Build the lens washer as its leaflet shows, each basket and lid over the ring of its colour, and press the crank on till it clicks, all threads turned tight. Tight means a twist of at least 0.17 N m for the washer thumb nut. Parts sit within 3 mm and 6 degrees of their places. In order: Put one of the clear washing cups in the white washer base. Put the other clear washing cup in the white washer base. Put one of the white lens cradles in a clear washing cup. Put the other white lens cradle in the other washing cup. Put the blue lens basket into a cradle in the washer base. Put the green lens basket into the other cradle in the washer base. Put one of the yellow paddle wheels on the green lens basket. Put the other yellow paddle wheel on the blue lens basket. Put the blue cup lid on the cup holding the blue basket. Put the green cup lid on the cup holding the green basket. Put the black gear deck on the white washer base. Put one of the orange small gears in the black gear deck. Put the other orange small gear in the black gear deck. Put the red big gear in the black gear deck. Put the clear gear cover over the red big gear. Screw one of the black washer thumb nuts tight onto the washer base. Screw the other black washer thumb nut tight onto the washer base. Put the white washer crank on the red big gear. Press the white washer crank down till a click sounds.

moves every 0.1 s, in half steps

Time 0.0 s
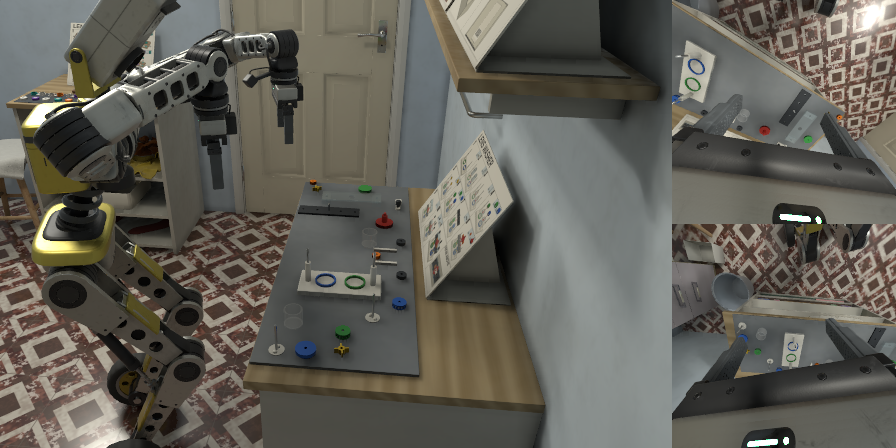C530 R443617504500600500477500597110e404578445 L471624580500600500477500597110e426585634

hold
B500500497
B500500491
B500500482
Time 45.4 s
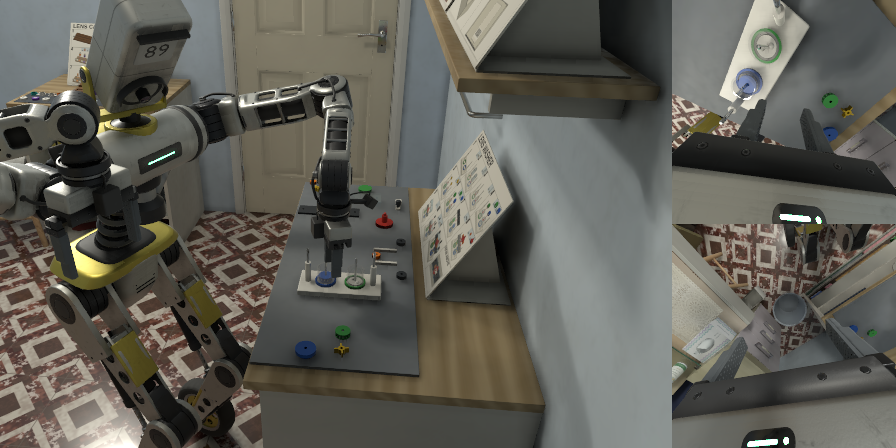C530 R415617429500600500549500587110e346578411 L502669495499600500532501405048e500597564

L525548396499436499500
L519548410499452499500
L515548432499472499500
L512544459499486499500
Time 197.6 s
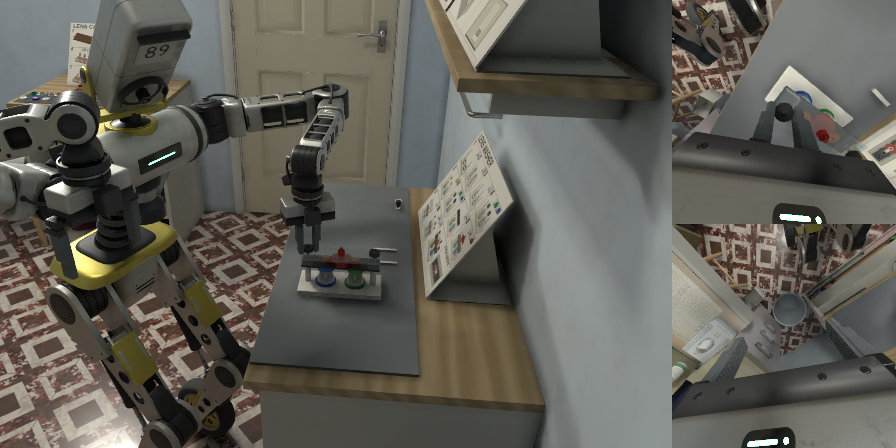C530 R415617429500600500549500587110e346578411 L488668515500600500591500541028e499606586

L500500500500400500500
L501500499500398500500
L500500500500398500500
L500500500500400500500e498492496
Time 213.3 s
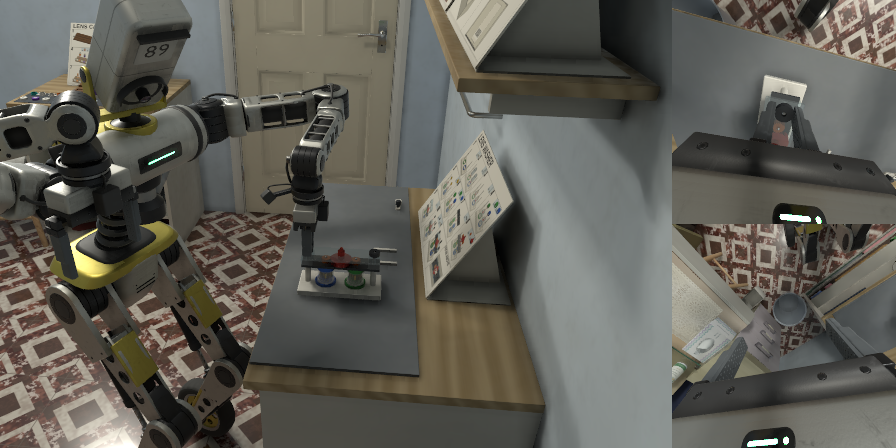C530 R415617429500600500549500587110e346578411 L488669515500600500512500599024e500606586

L500500500500564500500e500496503
L500500500500576500500
L499500499500578500500
L500500500500580500500
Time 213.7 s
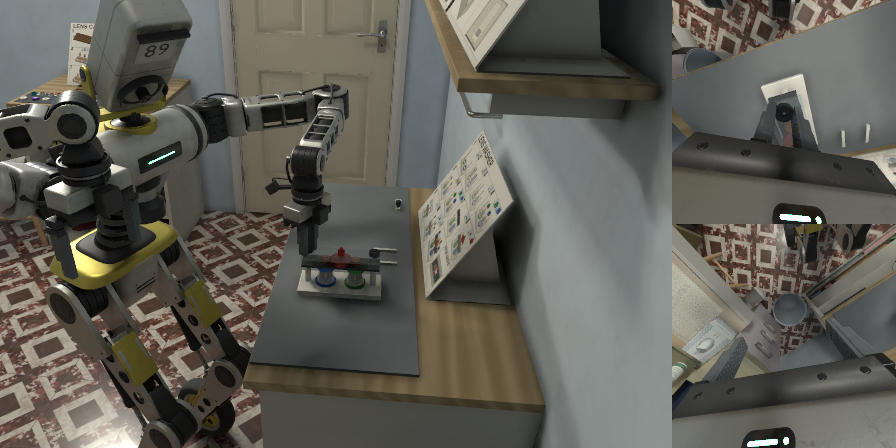C530 R415617429500600500549500587110e346578411 L488669515500600500564500577022e500606586

L500500500500574500500
L500500500500546500500
L500500500500480500500
hold
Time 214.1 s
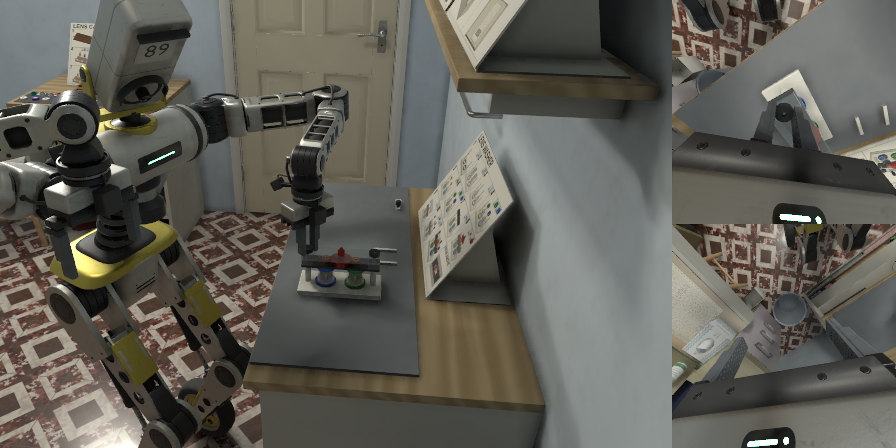C530 R415617429500600500549500587110e346578411 L488669515500600500573500568023e500606586

hold
hold
hold
L500500500500526500500
L500500500500550500500
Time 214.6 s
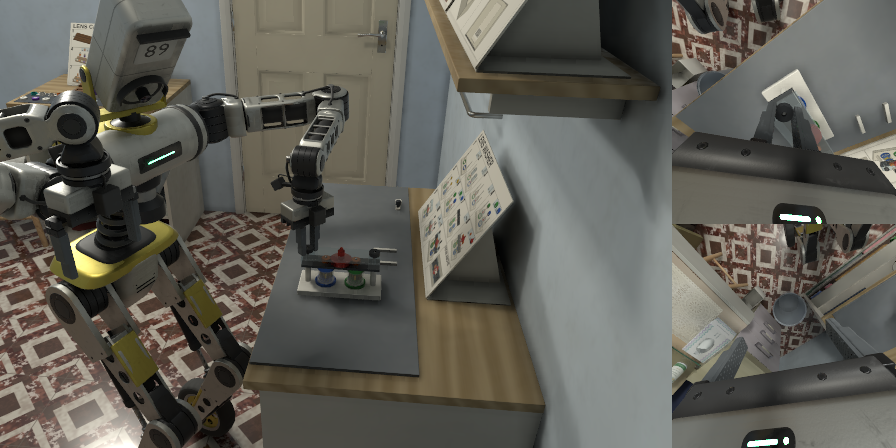C530 R415617429500600500549500587110e346578411 L488669515500600500580500559023e500607586

L500500500500538500500
L500500500500516500500
hold
hold
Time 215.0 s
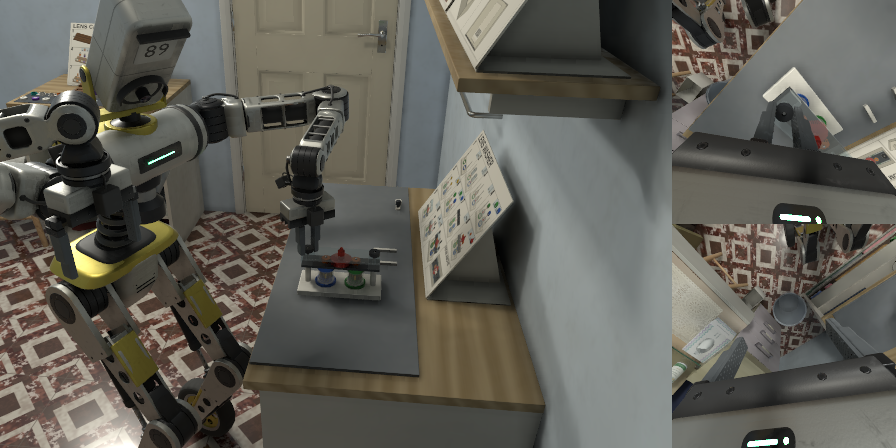C530 R415617429500600500549500587110e346578411 L488669515500600500586500551022e500607586

L500500500501504501516
L500498500
L500484500
L502468504500500500500
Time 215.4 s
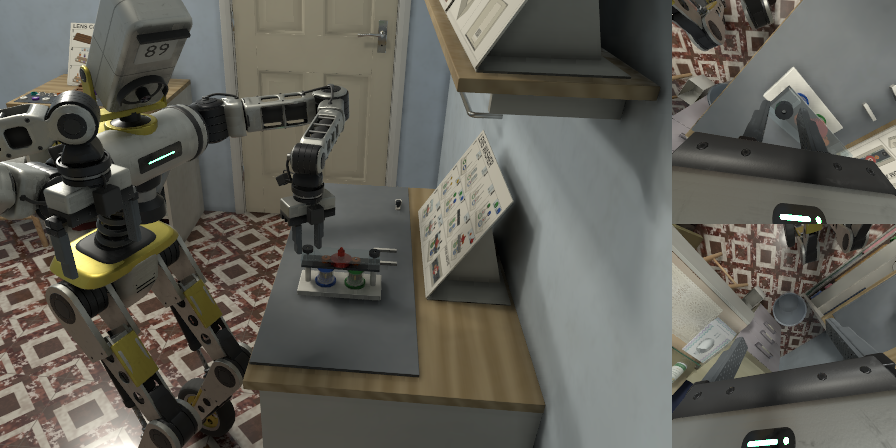C530 R415617429500600500549500587110e346578411 L488666515499600500587500550038e500606586

L510462518500492500500
L524468539500482500500e485482544
L541488567500468500500
L553506589500454500497
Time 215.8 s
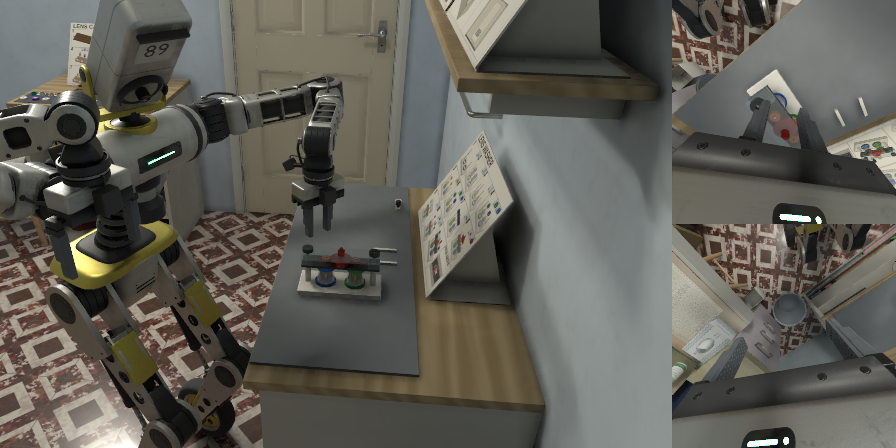C530 R415617429500600500549500587110e346578411 L495662526500600500576500565038e496604596

L560516602500440500500
L563518605501432499500
L563518605501426499500
L562518603501420499500
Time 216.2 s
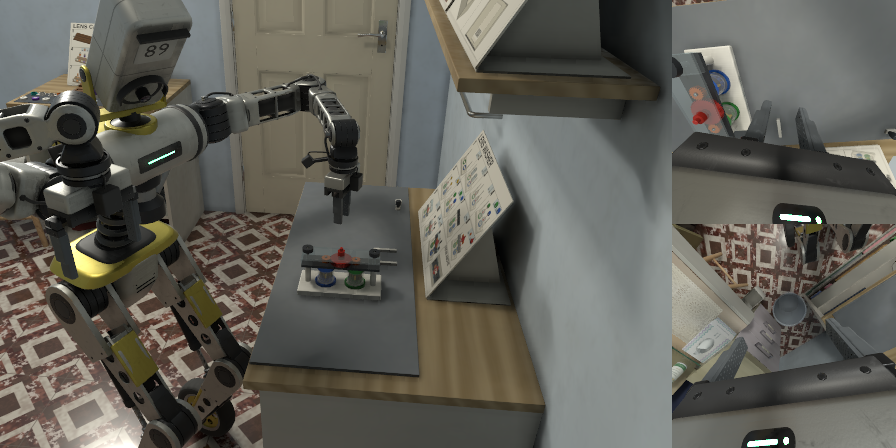C530 R415617429500600500549500587110e346578411 L509665549500600500531500595035e485608616

L562516603500416500500
L562516603500416500500
L562516603503416500500
L562516603503414500500
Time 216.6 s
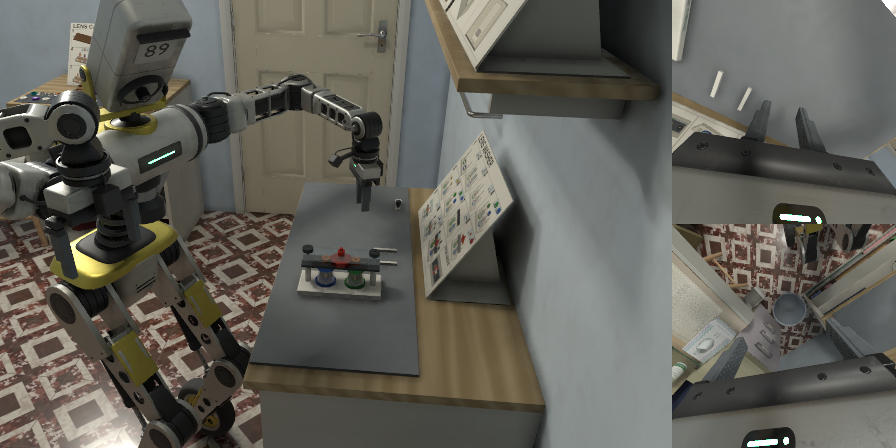C530 R415617429500600500549500587110e346578411 L522669573499600500467500594035e475611626

L562518603501416499500
L563516605501418499500
L563516605500422500500
L563516602500426497500
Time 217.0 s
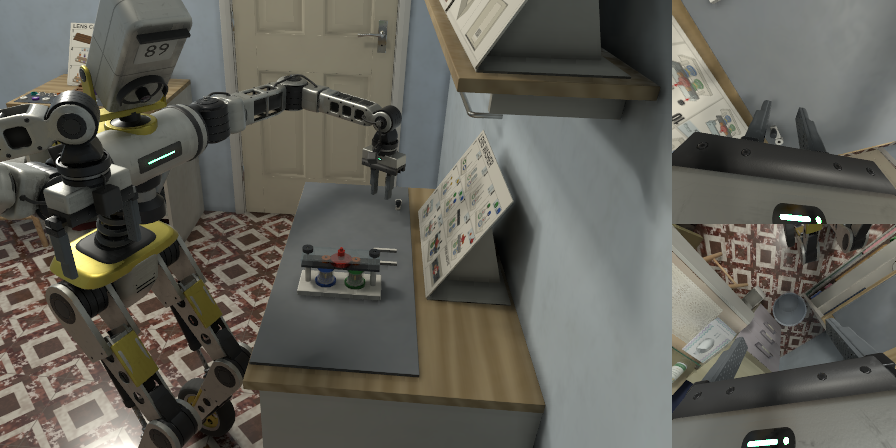C530 R415617429500600500549500587110e346578411 L536673596499600500418499557035e472612628

L563518602501434499500
Re500500500 L562516598501444499500e525496480
L554516585501456499500e529494475
L545514568501470499500
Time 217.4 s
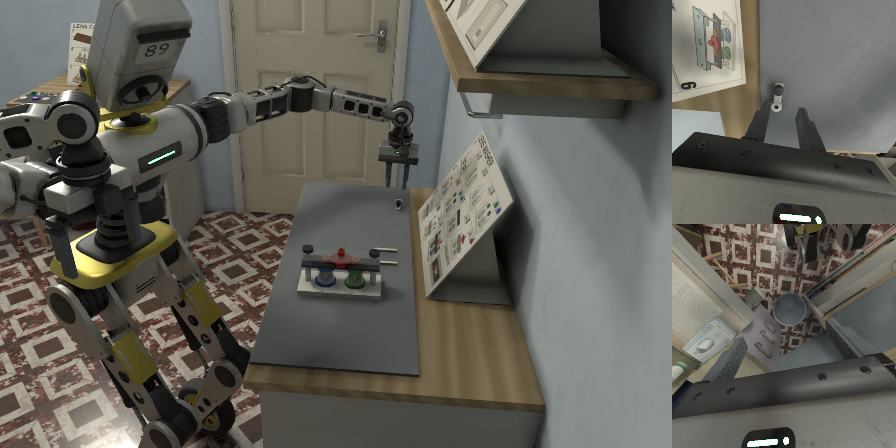C530 R415617429500600500549500587110e346578411 L548676617499600500402499519035e477612624

L526520542501486499500
L513520515
L506512503
L501504499
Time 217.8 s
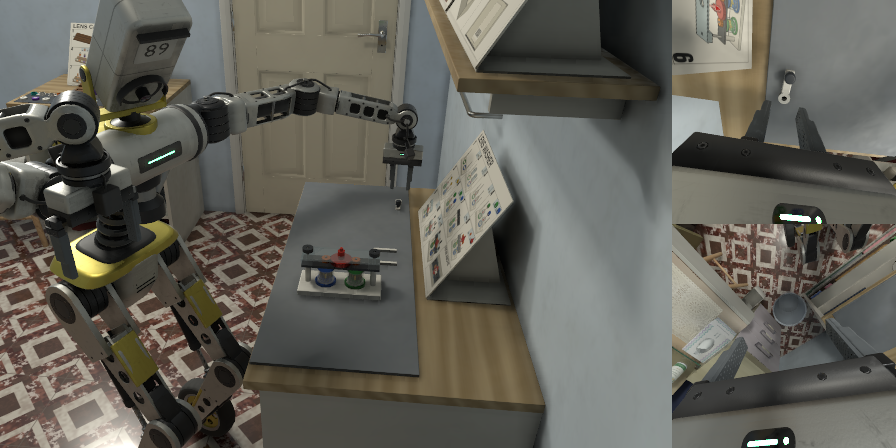C530 R415617429500600500549500587110e346578411 L551680621500600500401500515035e480613621

L500500497500500500500
hold
L501502499
L500518500
L501534501
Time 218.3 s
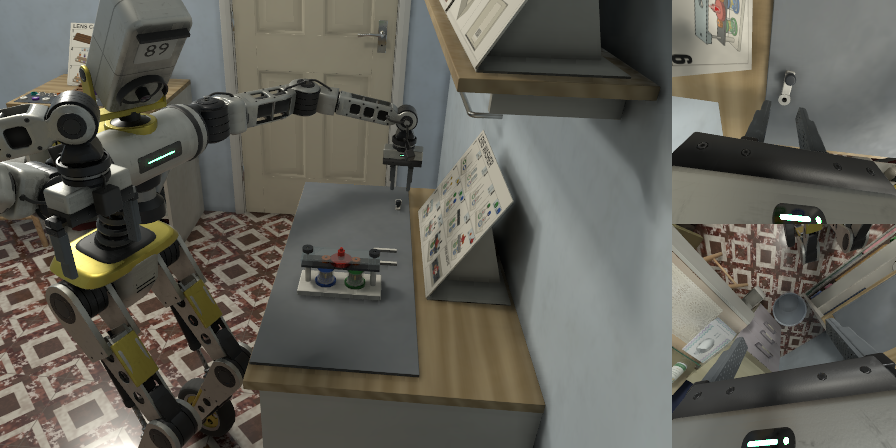C530 R415617429500600500549500587110e346578411 L551681621500600500401500515035e480613621

L500542503
L499540501
L500532500
L501522499
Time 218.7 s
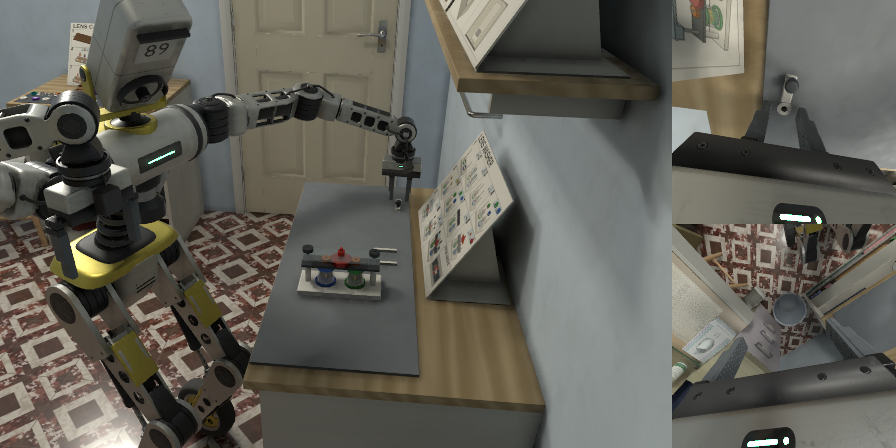C530 R415617429500600500549500587110e346578411 L551690621500600500401500515035e482615619

L500514500
hold
L500502500
L500502500500500500465
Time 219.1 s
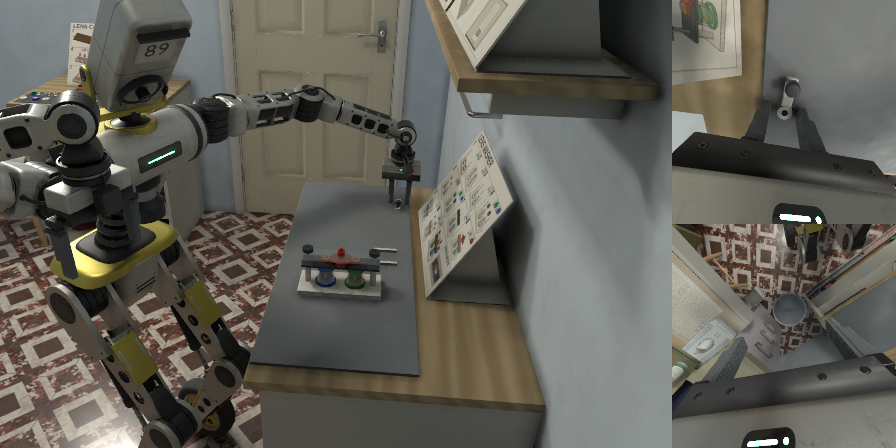C530 R415617429500600500549500587110e346578411 L551692621500600500401500516035e482616619

hold
hold
hold
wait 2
L498484496500502500500
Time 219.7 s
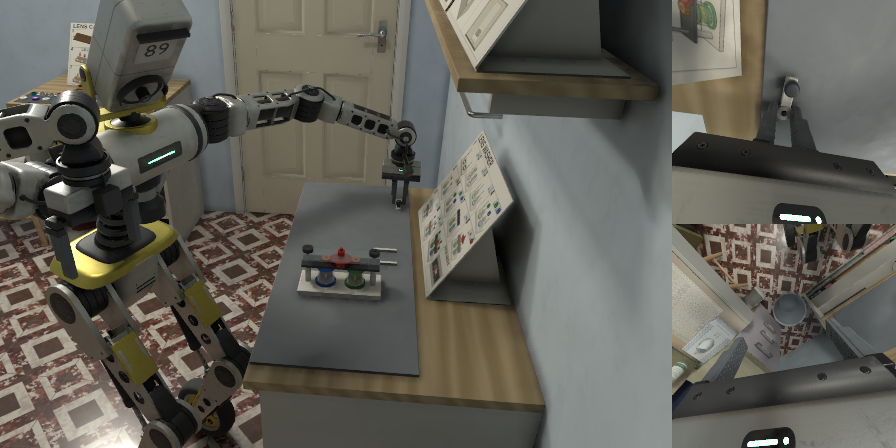C530 R415617429500600500549500587110e346578411 L551692621500600500401500516019e482616619

L495464487500506500500
L482448461500514500500
L470440430500524500500
L463448409500534500500
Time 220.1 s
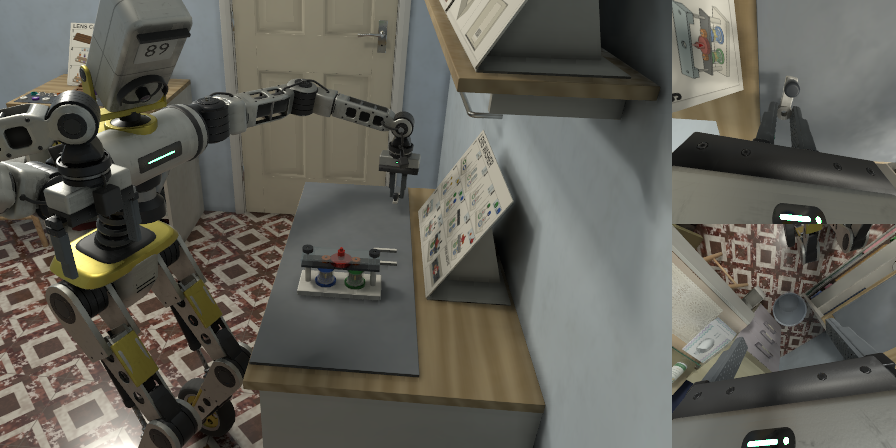C530 R415617429500600500549500587110e346577411 L547681612500600501404500526019e477613624

L457462395499540501500
L455470388499544501500
L454472386499548501500
L454474386499552501500
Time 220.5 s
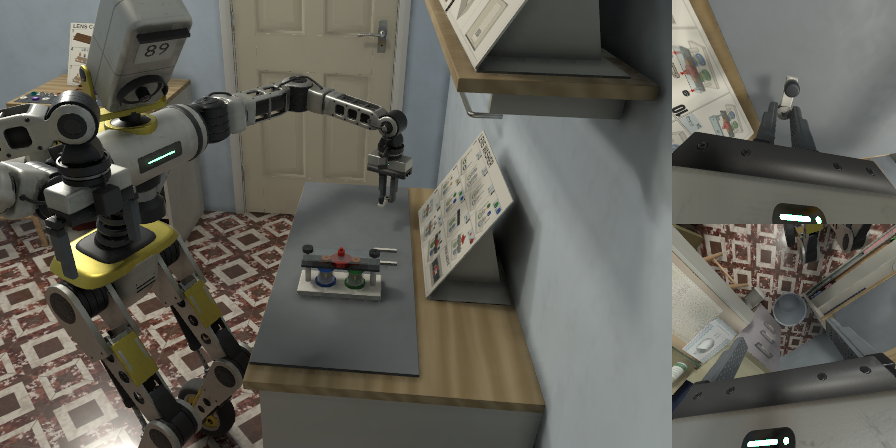C530 R415617429500600500549500587110e346577411 L538674588501600500418500557019e476612625

Re500502500 L454476386499554501500e522488480
L452476385499556501500
L452474385500556500500
L452474388501554501500
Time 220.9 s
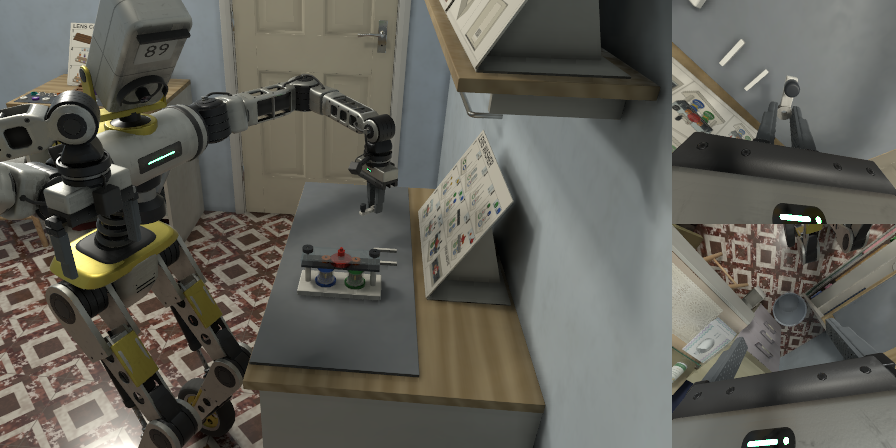C530 R415617429500600500549500587110e346578411 L527668563501600500448500586019e482609619

L454474389500554503500
L455474388499550501500e543482441
L454476386499546501500e542478433
L454478386500542500500e542480421
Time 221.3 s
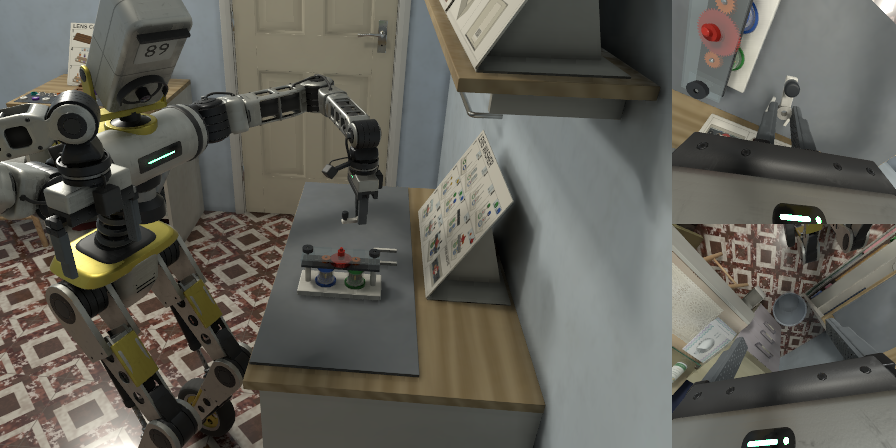C530 R415617429500600500549500587110e346578411 L517662538500600500485500599019e492606605

L455480391500538500500e538484417
L461488405499530501500e529490423
L466500423499520501500e520494439
L479512450499510499500
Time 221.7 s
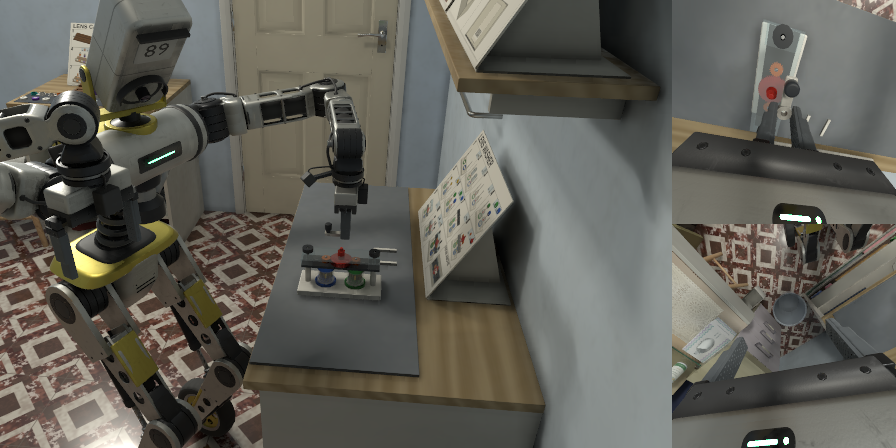C530 R415617429500600500549500587110e346578411 L508660517500600501508499600019e499603588

L491516475
L497512492
L499504499499500501500
hold
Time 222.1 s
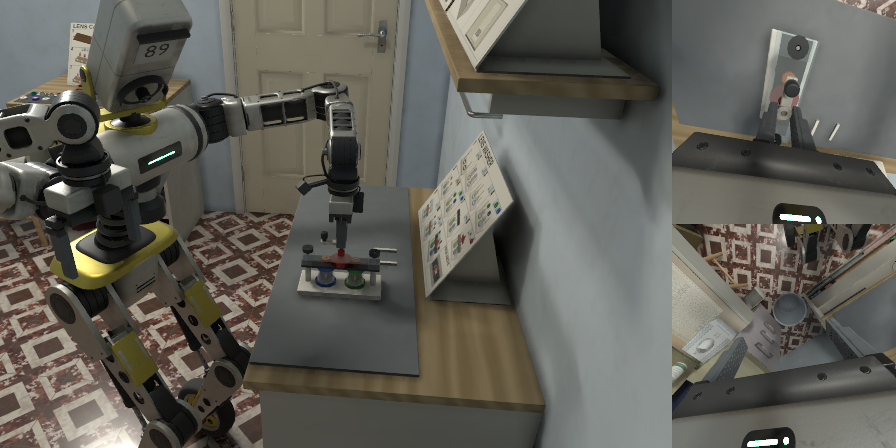C530 R415617429500600500549500587110e346578411 L506662513500600500509500600019e499604585

hold
L500502500
L500504500
L500508500
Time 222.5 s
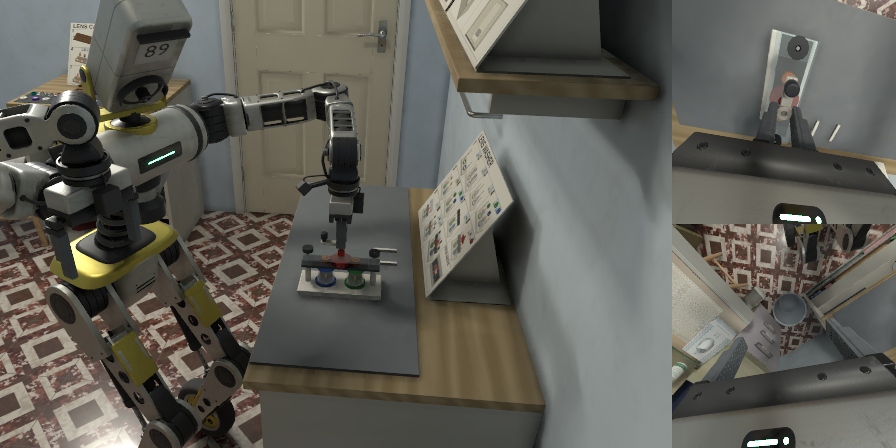C530 R415617429500600500549500587110e346578411 L506663513500600500510500600019e499604585

L500510500
L500510500
L500510500
L500512500
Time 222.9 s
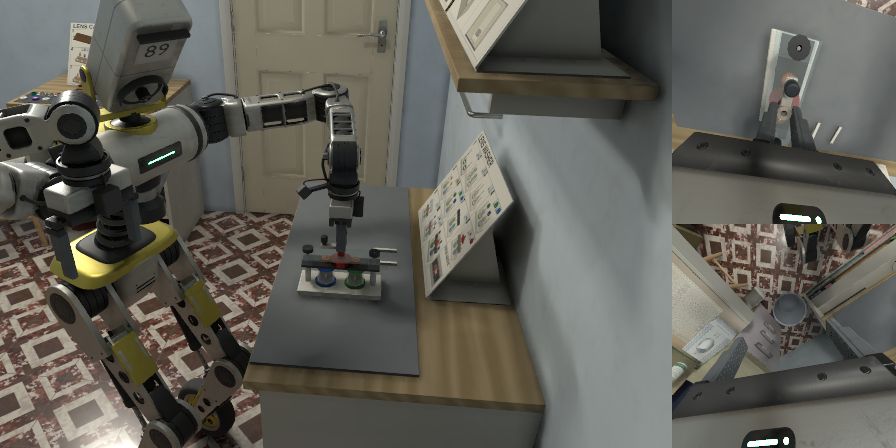C530 R415617429500600500549500587110e346578411 L506665513500600500510500600019e500605585

L500510500
L500512500
hold
hold
hold
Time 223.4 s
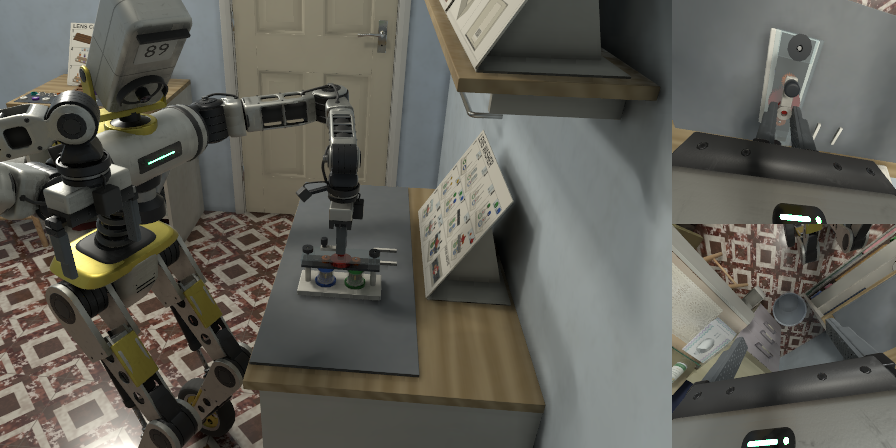C530 R415617429500600500549500587110e346578411 L506666514500600500510500600019e500606585

L500500500500502500515
hold
hold
hold
L500498500
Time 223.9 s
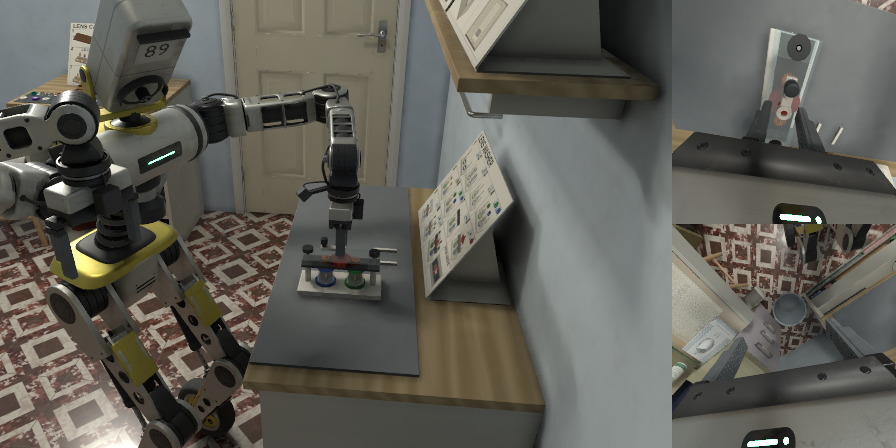C530 R415617429500600500549500587110e346578411 L506666513500600500510500599034e500606585

L500492500
L500486500
L500484500
L501486499
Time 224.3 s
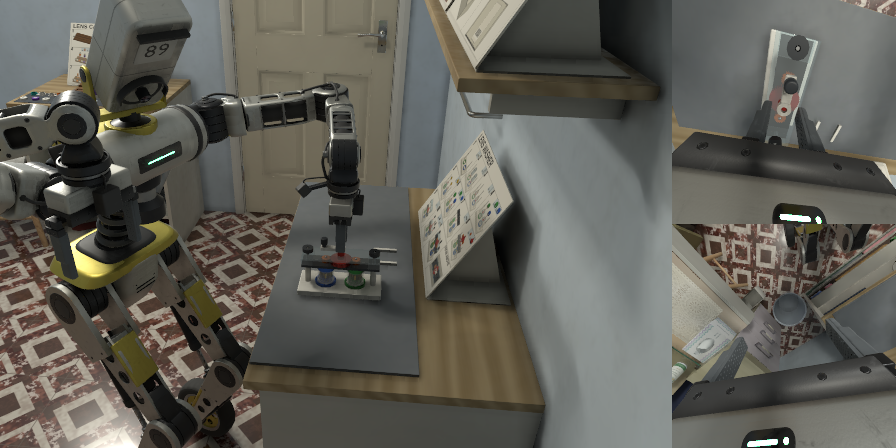C530 R415617429500600500549500587110e346578411 L506664513500600500510500599034e500605585

hold
hold
L500500500500500500466
hold
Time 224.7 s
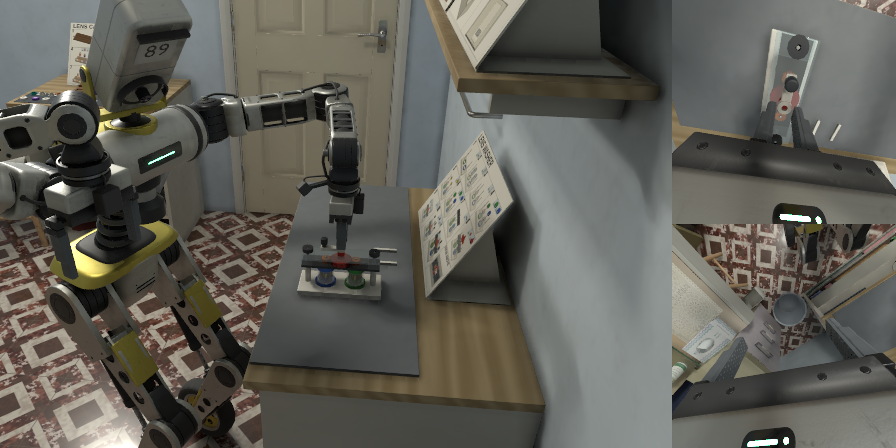C530 R415617429500600500549500587110e346578411 L507663513500600500510500599008e500604585

hold
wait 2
L500502500
L500506500
hold
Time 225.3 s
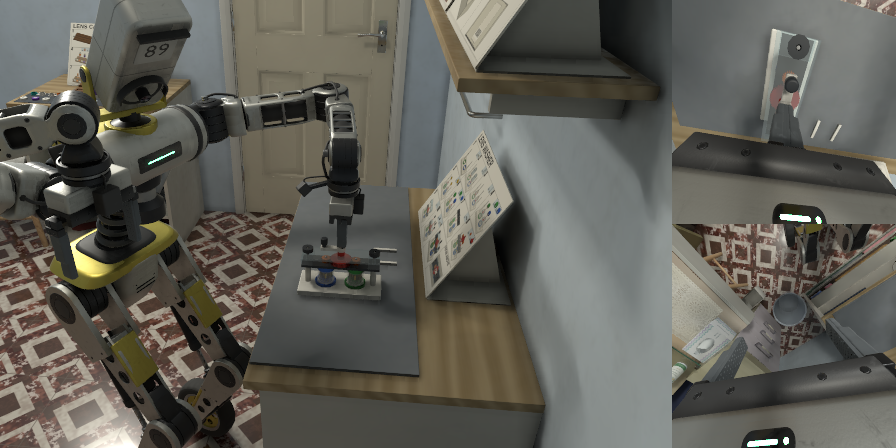C530 R415617429500600500549500587110e346578411 L507664513500600500510500599000e500605585

hold
hold
L500502500
L500508500
L500512500
